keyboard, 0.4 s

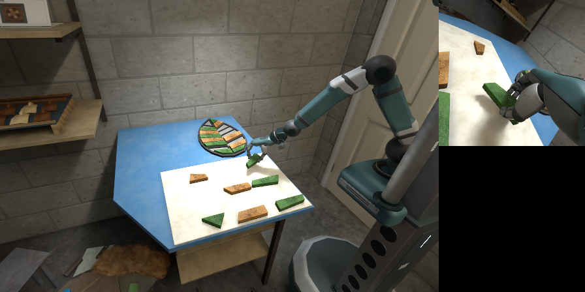R 188 637 880, -18 98 -5, -87 -13 47, 33, tips 16 23 124, 21 71 125, 4 70 125. Base. Camera 711, 1 54 84, 100 -2 0

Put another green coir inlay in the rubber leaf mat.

> x15 B 106 0 0.0
